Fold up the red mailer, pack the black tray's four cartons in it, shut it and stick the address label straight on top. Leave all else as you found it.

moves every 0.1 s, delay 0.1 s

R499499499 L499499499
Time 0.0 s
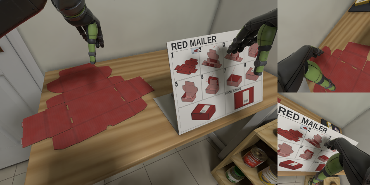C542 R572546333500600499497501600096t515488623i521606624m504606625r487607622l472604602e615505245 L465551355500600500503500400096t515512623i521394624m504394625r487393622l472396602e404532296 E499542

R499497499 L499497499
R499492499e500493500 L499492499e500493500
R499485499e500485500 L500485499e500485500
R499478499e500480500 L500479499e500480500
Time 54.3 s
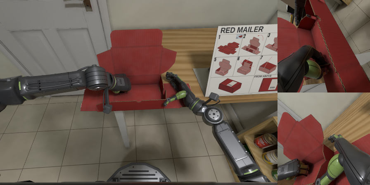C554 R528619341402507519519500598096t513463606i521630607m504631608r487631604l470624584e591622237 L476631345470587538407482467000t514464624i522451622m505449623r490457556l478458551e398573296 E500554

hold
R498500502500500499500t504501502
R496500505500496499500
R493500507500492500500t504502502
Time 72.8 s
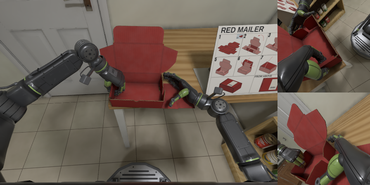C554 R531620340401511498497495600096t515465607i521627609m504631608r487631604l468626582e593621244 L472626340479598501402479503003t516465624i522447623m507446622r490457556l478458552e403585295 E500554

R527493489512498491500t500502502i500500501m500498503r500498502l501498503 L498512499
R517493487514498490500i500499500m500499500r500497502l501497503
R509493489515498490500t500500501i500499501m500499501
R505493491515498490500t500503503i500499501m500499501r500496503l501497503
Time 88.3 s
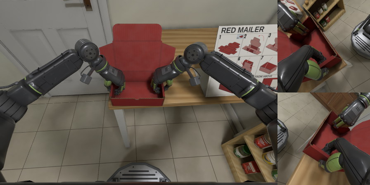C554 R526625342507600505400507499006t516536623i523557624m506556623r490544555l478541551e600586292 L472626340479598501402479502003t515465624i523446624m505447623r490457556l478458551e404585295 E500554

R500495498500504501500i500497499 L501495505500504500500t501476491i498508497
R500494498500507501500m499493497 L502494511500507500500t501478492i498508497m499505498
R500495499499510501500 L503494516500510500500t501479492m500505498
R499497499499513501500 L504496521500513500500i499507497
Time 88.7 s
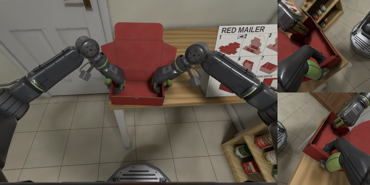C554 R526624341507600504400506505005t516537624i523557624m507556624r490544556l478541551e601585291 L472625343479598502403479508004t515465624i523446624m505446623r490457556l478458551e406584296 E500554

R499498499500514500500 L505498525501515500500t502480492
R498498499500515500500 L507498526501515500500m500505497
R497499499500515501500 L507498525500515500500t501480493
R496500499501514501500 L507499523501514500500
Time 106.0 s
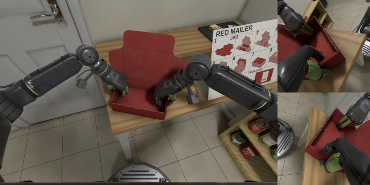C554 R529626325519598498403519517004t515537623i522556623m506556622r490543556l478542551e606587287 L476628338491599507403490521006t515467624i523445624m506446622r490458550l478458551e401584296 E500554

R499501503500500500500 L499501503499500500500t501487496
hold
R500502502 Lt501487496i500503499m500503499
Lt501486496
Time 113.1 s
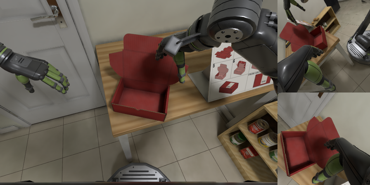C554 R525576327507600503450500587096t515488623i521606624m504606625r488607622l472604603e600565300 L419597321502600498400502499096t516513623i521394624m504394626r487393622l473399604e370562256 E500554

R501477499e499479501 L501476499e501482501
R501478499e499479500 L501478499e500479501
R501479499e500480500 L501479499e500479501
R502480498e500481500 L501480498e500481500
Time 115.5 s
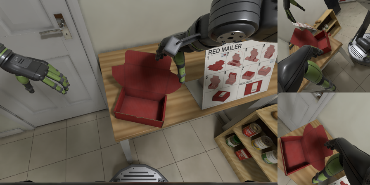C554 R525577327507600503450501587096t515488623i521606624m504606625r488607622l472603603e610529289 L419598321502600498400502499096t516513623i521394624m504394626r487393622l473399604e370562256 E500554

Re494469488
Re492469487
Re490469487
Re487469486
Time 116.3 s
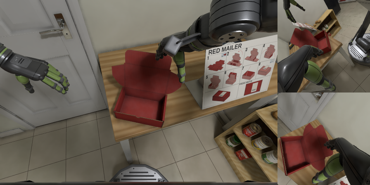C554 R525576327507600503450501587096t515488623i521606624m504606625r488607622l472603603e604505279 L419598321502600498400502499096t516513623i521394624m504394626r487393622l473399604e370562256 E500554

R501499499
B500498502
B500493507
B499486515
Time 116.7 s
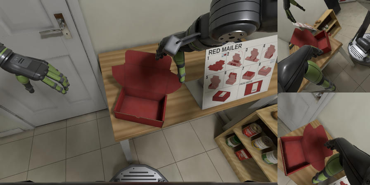C554 R525576327507600503450501587096t515488623i521606624m504606625r488607622l472603603e604505279 L419598321502600498400502499096t516513623i521394624m504394626r487393622l473399604e370562256 E500554

B499479522
L504497498500500501500 B499473529
B499467536
B500461543
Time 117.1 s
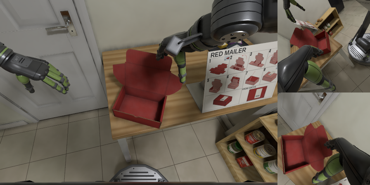C554 R525576327507600503450501587096t515488623i521606624m504606625r488607622l472603603e604506277 L420597320501600498400501499096t516513623i521394624m504394626r487393622l473399604e369562258 E500554

B500455548
B500450554
B500446559
B500442563
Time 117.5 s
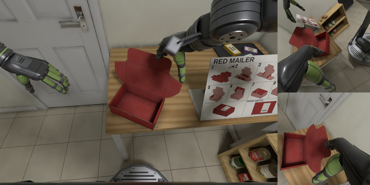C554 R525576327507600503450501587096t515488623i521606624m504606625r488607622l472603603e603506277 L420598321501600498400501499096t516513623i521394624m504394626r487393622l473399604e368562260 E500554

B500439566
B501437569
B501435571
B501433572
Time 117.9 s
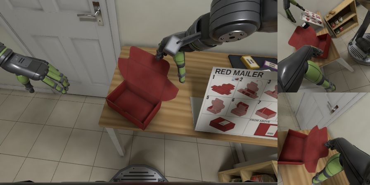C554 R525576328507600503450501587096t515488623i521606624m504606625r488607622l472603603e602506277 L419597321501600498400501499096t516513623i521394624m504394626r487393622l473399604e367562261 E500554

B501432573
L502499500 B501432573
B501433573
B501435571
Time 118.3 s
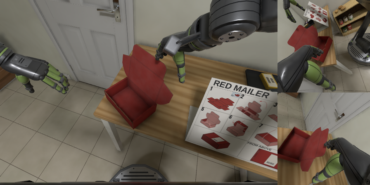C554 R525576328507600503450501587096t515488623i521606624m504606625r488607622l472603603e601506277 L419597321501600498400501499096t516513623i521394624m504394626r487393622l473399604e367562261 E500554

B501437568
B500440565
B500443562
B500447557
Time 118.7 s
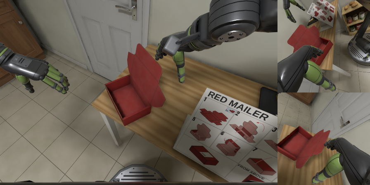C554 R524576328507600503450501587096t515488623i521606624m504606625r488607622l472603603e601506277 L419597321501600498400501499096t516513623i521394624m504394626r487393622l473399604e367562260 E500554

B500452552
B500457547
B499463541
B499469534
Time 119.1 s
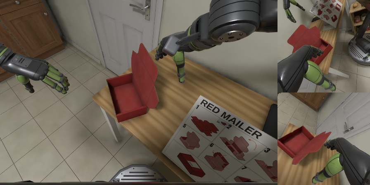C554 R524576328506600503450501587096t515488623i521606624m504606625r488607622l472603603e601506278 L419597321501600498400501499096t516513623i521394624m504394626r487393622l473399604e368562259 E500554

B499475528
B500481521
B500487513
B500494506
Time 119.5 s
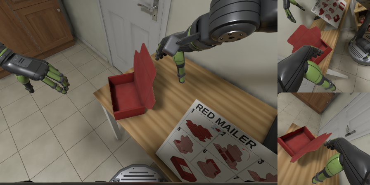C554 R524576327506600503450501587096t515488623i521606624m504606625r488607622l472603603e602506279 L419597321501600498400501499096t516513623i521394624m504394626r487393622l473399604e369562257 E500554

hold
hold
hold
hold
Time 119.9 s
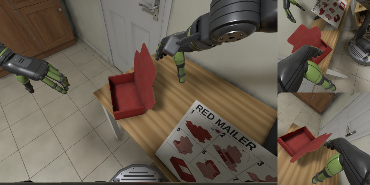C554 R525576327507600503450501587096t515488623i521606624m504606625r488607622l472603603e604506279 L419598321501600498400501499096t516513623i521394624m504394626r487393622l473399604e370562256 E500554

hold
hold
hold
hold
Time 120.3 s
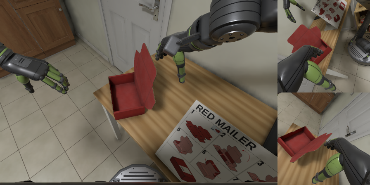C554 R525576327507600503450501587096t515488623i521606624m504606625r488607622l472603603e603506279 L419597321501600498400501499096t516513623i521394624m504394626r487393622l473399604e370562256 E500554

hold
hold
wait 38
R515507512502506505500
R529515525504511510500e530535498
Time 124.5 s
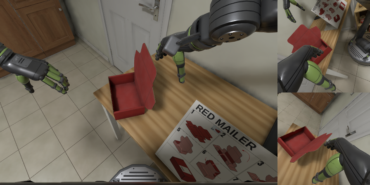C554 R525576327507600503450501587096t515488623i521606624m504606625r488607622l472603603e603506279 L419598321501600498400501499096t516513623i521394624m504394626r487393622l473399604e370562256 E500554

R536520531506513511500e533543497
R535522533507513511500e527543497
R532524533507513510500e522541498
R531524533507514509500
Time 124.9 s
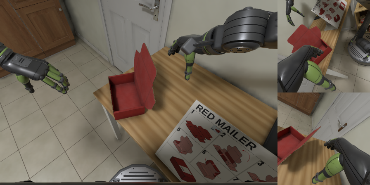C554 R537585341492599511467487594096t515488623i521606624m504606625r488607622l472603603e616522278 L419597321501600498400501499096t516513623i521394624m504394626r487393622l473399604e370562256 E500554

R530525531507515508500
R529526528507516506500t500501500m500499500r500499500
R528526525506517504500
R527525522505517503500i500499501m500498500r500499500l500501500
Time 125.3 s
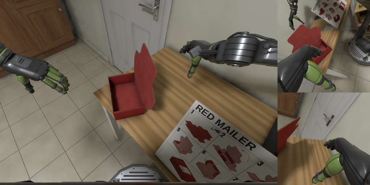C554 R550597355484596523491476597096t515488623i521606624m504606625r488607622l472603603e621536277 L419598321501600498400501499096t516513623i521394624m504394626r487393622l473399604e370562256 E500554

R526524517504518501500m500499500
R525523513503518500500t500501501i500498501m500498500r500499500l500499500
R524521508502518500500m500499500r500499500e495510509
R523519503501517499500
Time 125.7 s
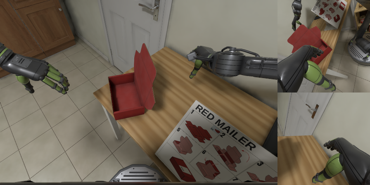C554 R561608364489594532518470594096t515489623i521604625m504605625r488605622l472603603e620545280 L419598320501600498400501499096t516513623i521394624m504394626r487393622l473399604e370562256 E500554

R515511501500511499500l500499501
hold
hold
Rl500501500
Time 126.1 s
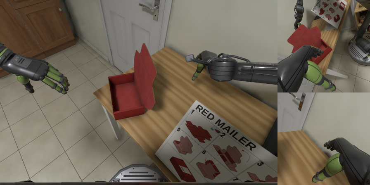C554 R568613365495594534533470589096t515490624i521604625m504604625r488605622l472602604e619547282 L419598320501600498400501499096t516513623i521394624m504394626r487393622l473399604e370562256 E500554

hold
hold
R512506497499508500500t500501500i500499500m500499500r500499500
R524513495498516500500t500503501r500498500l499500500
R530515492498518500500t500502500i500499500m500498500
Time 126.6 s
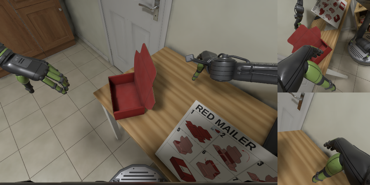C554 R570614365497594533537470588096t515490624i521603625m504604625r488604622l472601604e619547283 L419598320501600498400501499096t516513623i521394624m504394626r487393622l473399604e370562256 E500554

R532514489497518500500t500503501i500498501m500499500r500498500e502504498
R533511486497518500500t500501500m500498500l500501500e503501496
R534510485497518500500t500501500m500499500r500498500e504503495
R535509483497518501500t500506501i500497500m500499500e506503491
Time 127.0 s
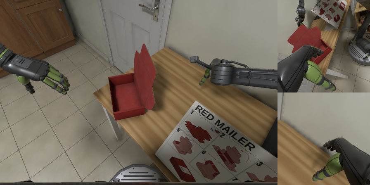C554 R584621360506596529560474576094t515493625i521601626m504602625r488602622l472600605e620550282 L419598321501600498400501499096t516513623i521394624m504394626r487393622l473399604e370562256 E500554

R536507481497518502500t500501500i500499500m500498500r500498500l500499500
R538507478496518502500t500504501i500501500
R539506477496518503500t500510501i500498501m500496500l500499501
R539505476497518503500t499500500i500500499m500499500
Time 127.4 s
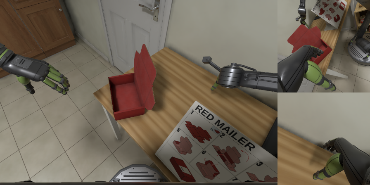C554 R600625352510597522579479558089t516496625i521600626m504600625r488600622l472599605e623552276 L419598320501600498400501499096t516513623i521394624m504394626r487393622l473399604e370562256 E500554

R539504475497517503500t500503500i500497500m500499500r500498500l500499501
R539503474498517503500t500495499i500502499m500499500
R539503473498518503500t500497499i500503498m500498500r500498500l500498501
R540503472498518503500i500505498
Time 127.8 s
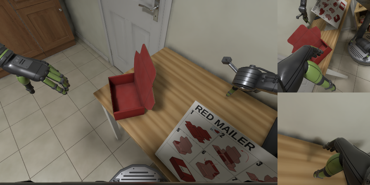C554 R617628341510598515592485535081t515500625i521594627m504598625r488598622l472599605e628553267 L419598321501600498400501499096t516513623i521394624m504394626r487393622l473399604e370562256 E500554

R540503471498518503500t500500499m500498500r500498500
R540502470498518503500
R540502470498518503500t500501500l500499500
R539502469498518503500t500506501i500506499m500498500
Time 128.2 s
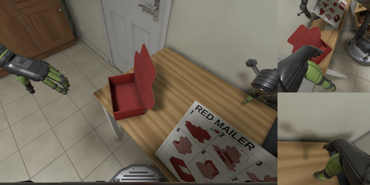C554 R635629329509599509599490508082t515498624i520595627m504596625r488596622l472597606e632553257 L419598321501600498400501499096t516513623i521394624m504394626r487393622l473399604e369562256 E500554

R538501468498518503500t500514501i500502500m500496500
R538501467499517503500t500499500i501503498m500499500
R538501467499517503500i500500499m500501500
R538502466498518503500
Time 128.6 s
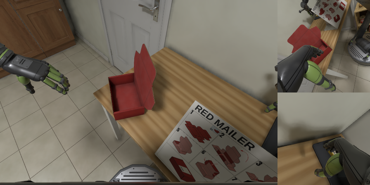C554 R652630315506600505598495482073t515506625i521597627m504593625r488596622l472596606e634554247 L419598321501600498400501499096t516513623i521394624m504394626r487393622l473399604e369562256 E500554

R537503465498518503500i500504498
R536504466499518502500
R534505468499517502500
R529510472499514502500
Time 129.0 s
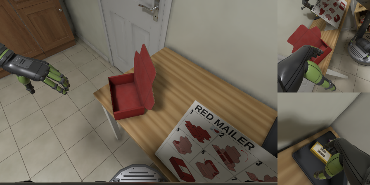C554 R669632300502600501590499455081t515499625i520595627m504594625r488596622l472596606e634554241 L419598321501600498400501499096t516513623i521394624m504394626r487393622l473399604e369562257 E500554

R521513478499510501500t500508501m500498500
R511509488500505500500t500518501i500499500m500495500
Rt501527499i500493501m500493500
R499498499500500500500t500492499i501506498m500503500
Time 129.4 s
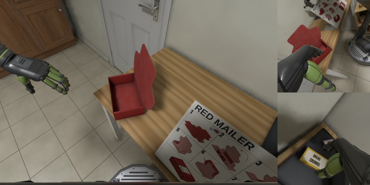C554 R678637291500600500581500442071t515507626i520594627m504592625r488596622l472596606e634554241 L419598321501600498400501499096t516513623i521394624m504394626r487393622l473399604e369562257 E500554

Ri501510497m500505500
hold
Ri500506498
Ri500505498
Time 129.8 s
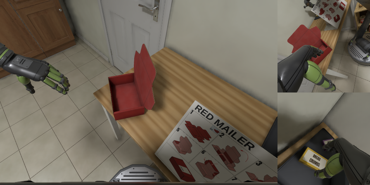C554 R678637291500600500581500442078t515501625i521595627m504594625r488596622l472596606e634554241 L419598321501600498400501499096t516513623i521394624m504394626r487393622l473399604e369562257 E500554

R499499500
R498499500t500505500i500506498m500499500
Rt500515501i500501500m500496500
Rt501524500i500495501m500494500
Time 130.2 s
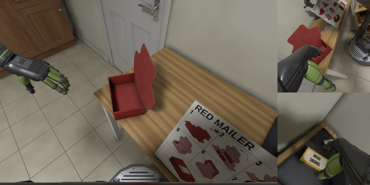C554 R678637291500600500581500442077t515502625i521596627m504594625r488596622l472596606e634554241 L419598321501600498400501499096t516513623i521394624m504394626r487393622l473399604e369562257 E500554

Rt500493499i500502498m500502500
Ri500501498
hold
R500502499
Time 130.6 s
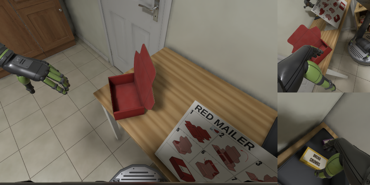C554 R678637291500600500581500442078t515502624i521595626m504594625r488596622l472596606e634554241 L419598321501600498400501499096t516513623i521394624m504394626r487393622l473399604e369562257 E500554

R503514498
R504525497
R502526498
R500521499t500507500i500496500m500495500r500495500l501488503
